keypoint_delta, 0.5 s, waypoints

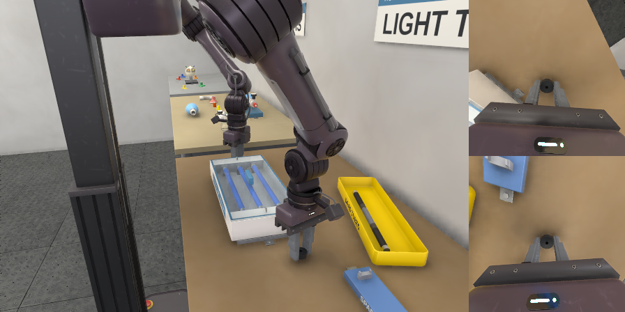R 131 462 582, 0 100 0, -85 0 -53, 26. L -1 462 1096, 0 100 0, 55 0 84, 26. Base. Camera 483, -1 38 93, 100 3 0

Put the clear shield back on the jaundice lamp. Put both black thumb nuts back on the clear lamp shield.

R492428509478500489527501511 L500424484481500480520500518 B500500500
